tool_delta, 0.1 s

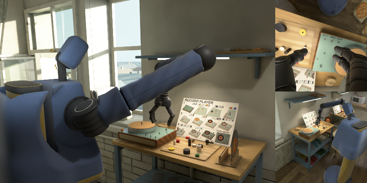R 141 450 1592, -10 99 10, -88 -13 45, 82, tips 0 -55 176, 15 51 178, -15 49 177. Base. Camera 623, 0 15 99, 100 3 0

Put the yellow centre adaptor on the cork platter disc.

R521466497506504478482t500508498i500488488m500487486 B500500500
